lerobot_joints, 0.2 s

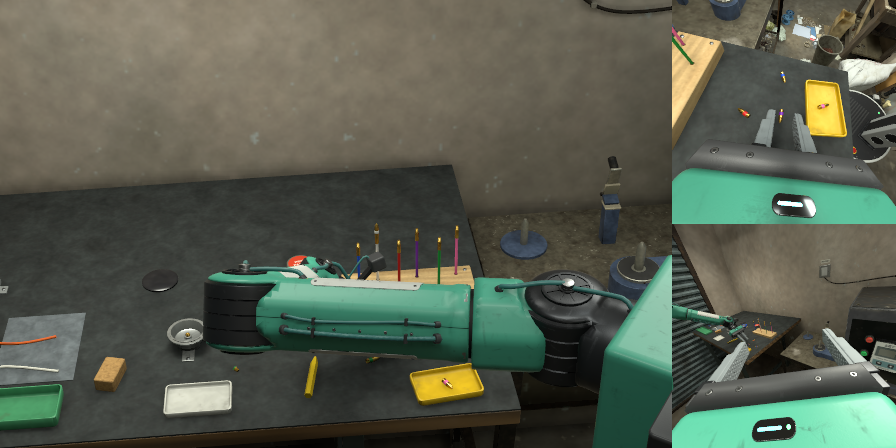R joints 29 22 -1 134 -92 73 -17, 467 -105 393, 29 96 -7, 96 -28 4, 110. L joints 91 116 -123 98 -36 53 -103, 307 606 43, 47 -58 -66, -77 -63 0, 26. Torso joints 655. Camera -932 -113 1280, 68 47 -57, 54 -84 -4
{"right_j1.pos": 28.7, "right_j2.pos": 22.3, "right_j3.pos": -1.1, "right_j4.pos": 133.7, "right_j5.pos": -92.0, "right_j6.pos": 72.9, "right_j7.pos": -16.6, "right_grip.pos": 100, "left_j1.pos": 90.9, "left_j2.pos": 115.6, "left_j3.pos": -123.3, "left_j4.pos": 97.6, "left_j5.pos": -35.9, "left_j6.pos": 53.0, "left_j7.pos": -102.9, "left_grip.pos": 24, "t1.pos": 654.8}

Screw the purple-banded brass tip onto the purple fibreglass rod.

{"right_j1.pos": 28.9, "right_j2.pos": 22.3, "right_j3.pos": -1.1, "right_j4.pos": 133.7, "right_j5.pos": -92.0, "right_j6.pos": 73.0, "right_j7.pos": -16.5, "right_grip.pos": 100, "left_j1.pos": 92.7, "left_j2.pos": 113.4, "left_j3.pos": -126.8, "left_j4.pos": 97.3, "left_j5.pos": -36.2, "left_j6.pos": 50.8, "left_j7.pos": -103.0, "left_grip.pos": 20, "t1.pos": 654.0}
